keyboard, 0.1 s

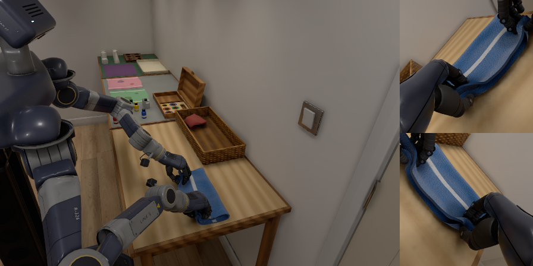R 12 709 654, 13 98 12, 72 -18 67, 6, tips 16 41 121, 21 62 124, 4 62 124, -13 60 122, -28 62 110. L -52 708 824, 18 98 -1, -98 18 2, 6, tips 17 -40 121, 20 -61 124, 4 -62 124, -12 -60 122, -28 -61 110. Base. Camera 1507, 2 50 86, 100 -4 0

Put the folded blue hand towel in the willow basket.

R> d2 r3 x6 thumb 1 1 0 middle 0 -1 1 ring 0 -1 0 L> d1 r3 w1 x6 middle 0 1 0
